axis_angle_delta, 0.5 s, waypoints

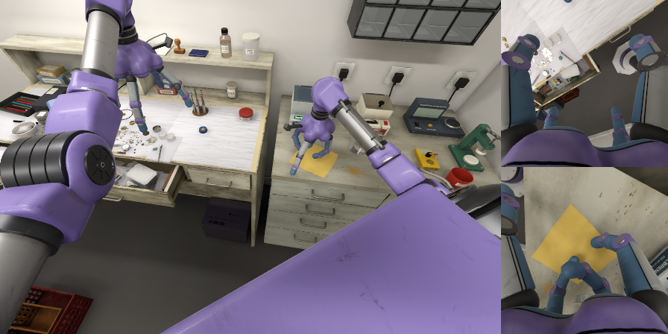R 514 -519 25, 0 0 -100, 47 -88 0, 92, tips 0 -138 164, 30 0 179, 0 -26 114, -30 0 179. L 737 -32 272, 0 0 -100, -43 -90 0, 195, tips 0 110 179, 110 0 179, 0 -110 179, -110 0 179. Camera 87 -35 674, 56 -29 -78, -46 -89 0

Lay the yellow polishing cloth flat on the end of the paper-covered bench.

right position: 0.0 0.0 -0.8; rotation: -0.77 -0.63 -0.09 0.1; thumb: 0.0 0.1 0.0; index: -0.6 0.0 0.0; middle: 0.0 0.0 -0.1; ring: 0.7 0.0 0.0
left position: 0.0 0.0 0.0
